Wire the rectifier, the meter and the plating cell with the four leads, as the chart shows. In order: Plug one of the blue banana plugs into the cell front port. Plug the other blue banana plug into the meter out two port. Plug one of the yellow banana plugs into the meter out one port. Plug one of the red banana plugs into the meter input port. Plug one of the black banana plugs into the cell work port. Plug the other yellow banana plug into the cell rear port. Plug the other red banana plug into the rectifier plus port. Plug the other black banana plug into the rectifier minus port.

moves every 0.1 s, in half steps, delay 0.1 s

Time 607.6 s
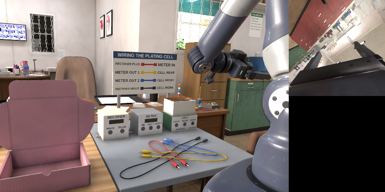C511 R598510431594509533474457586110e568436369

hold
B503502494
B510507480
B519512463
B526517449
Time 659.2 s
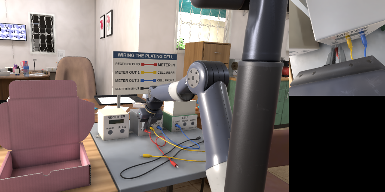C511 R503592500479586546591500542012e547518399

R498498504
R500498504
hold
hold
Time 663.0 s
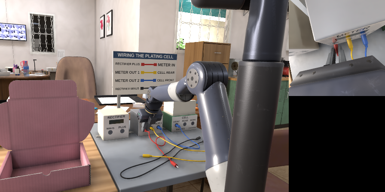C511 R503593500480587545591499542012e546518400

R493500517
R493500519
hold
R495500512
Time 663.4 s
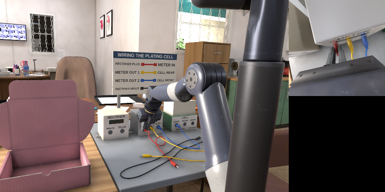C511 R502593502480587545591499542012e546519401

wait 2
R496500506
R500498502
R502498498
R502498496
hold
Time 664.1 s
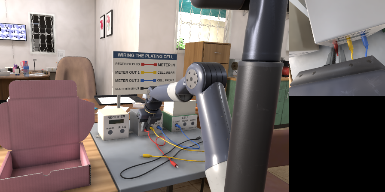C511 R502594502480587546591499542012e546519401

R502498496
hold
hold
R502498496500500500510
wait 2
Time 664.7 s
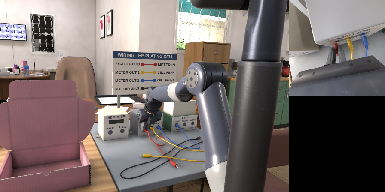C511 R502594501479586546591499542015e546519400

hold
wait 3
R504492496500500500509
R505482492
R511470485
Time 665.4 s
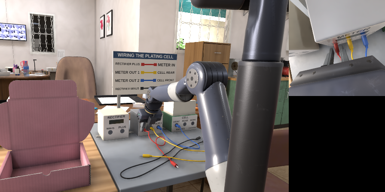C511 R503593501479586546591499542025e546518400

R519462481502504502500
R533462484504514502500
R545468489506524504500
R560482496508530503500
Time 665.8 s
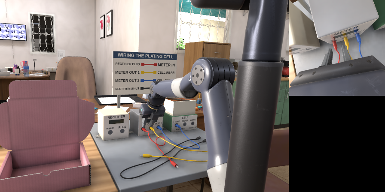C511 R507586498481586548593499538031e549515394

R570494499510532501500
R574500503512532501500
R579500505512534501500
R579502505510534501500
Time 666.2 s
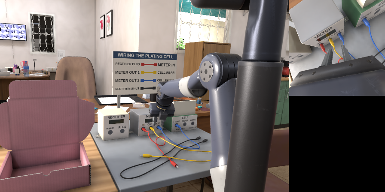C511 R521584498491581558599500515031e553512388

R577500505510532499500
R579502505512534497500
R577500505512534497500
R577502505510534497500
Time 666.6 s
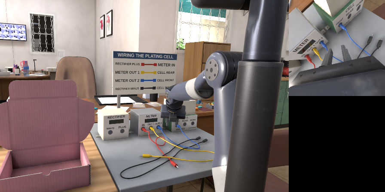C511 R536584499504577564600500493031e556511385

R577502505510534497500
R577506505512532497500
R575508505512532495500
R568512503510532495500
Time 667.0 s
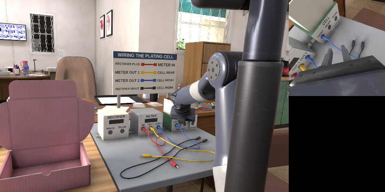C511 R555585500524571566594500465031e557511386

R562514504510532495500
R550512503508528493500
R536510501506520496500
R520506499504512498500
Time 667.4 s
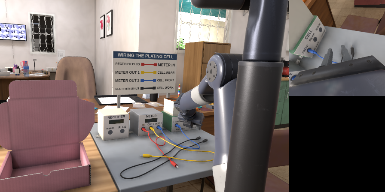C511 R568588501542565563583500445031e557513390

R510502499502508498500
hold
hold
hold
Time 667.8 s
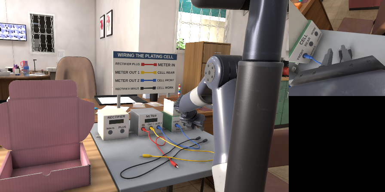C511 R571589502547563561580500440031e557514392

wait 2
R502516498
R504532496
R504540496
R502542496
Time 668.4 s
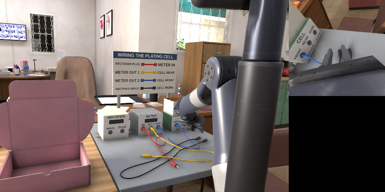C511 R571593501547563561580500440031e557514393

R500536498
R500526498
R500514500
hold
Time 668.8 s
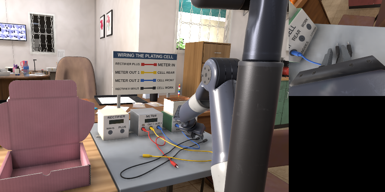C511 R571601501547563561580500439031e556516397

R502500500
R502500498500500500469
hold
hold
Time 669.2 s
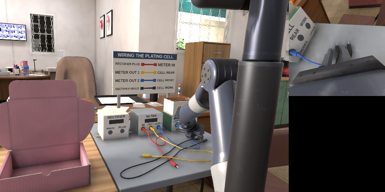C511 R571601501547563561580500440031e556516397

hold
hold
hold
hold
hold
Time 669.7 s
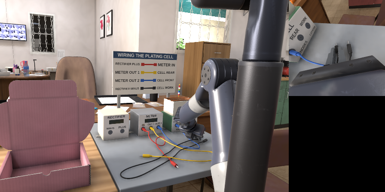C511 R571601501547563561580500440012e556516397

R500488500
R500476500
R500458502500496500500
R502446504500492500500
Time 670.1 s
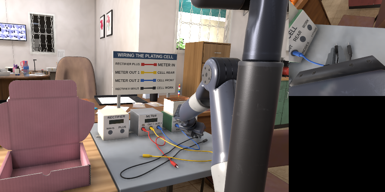C511 R571598501547563562580499440012e556515396

R505448510500482500500
R505456516500474502500
R506476522500468502500
R506490526500466500500
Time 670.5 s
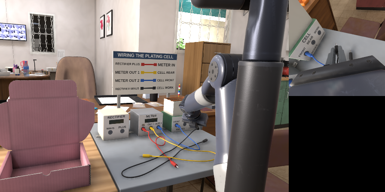C511 R572588504536564568588500453012e559513390

R506498526500466500500
R506500526500466502500
R508502526500466502500
R508502528500466500500
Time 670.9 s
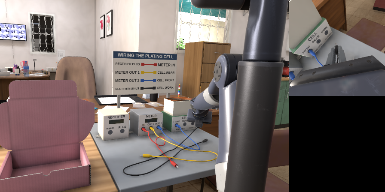C511 R573587510518564575597500477012e562513390

R508500526500466500500
R508500526500466500500
R508502526500466500500
R506504528500466500500
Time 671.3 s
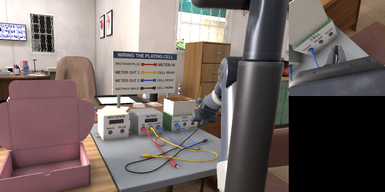C511 R575588516499564577600500502012e566514394

R504508526502464502500
R504512526502464502500
R504514524502466500500
R502514522500470500500
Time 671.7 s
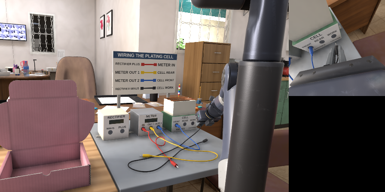C511 R576590522479564574596500527012e572518402

R499512520500478500500
R497508518500486500500
R495504516500492500500
R493500515
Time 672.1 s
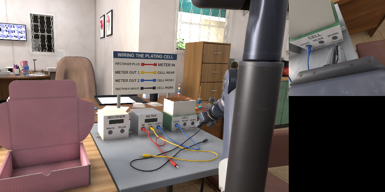C511 R576593526468564570591500541012e576523409

R493500511
R497498508
R498498504
hold
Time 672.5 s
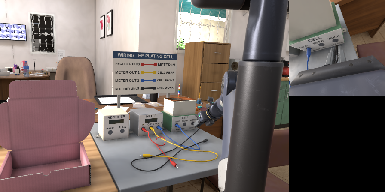C511 R575593529468564570591500542012e576525411

hold
R498496504502500500500
R497494510
R497496510502500500500
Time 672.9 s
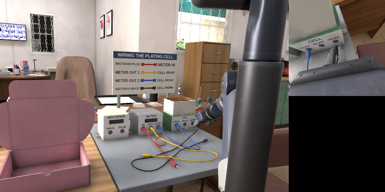C511 R574592529468563570591500542012e575525412

R497498508
R497498508
R495498510
R495496512
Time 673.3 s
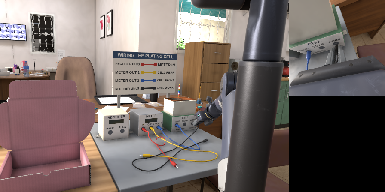C511 R574592531468563570591500542012e575526413

R493496515502500500500
R493498515
R491498517
R491498519
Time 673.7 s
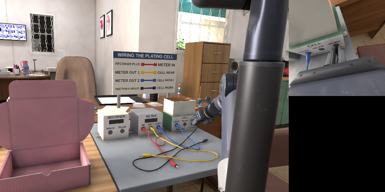C511 R573592533468564570591500542012e575527415

R491498517
R491496517
hold
hold
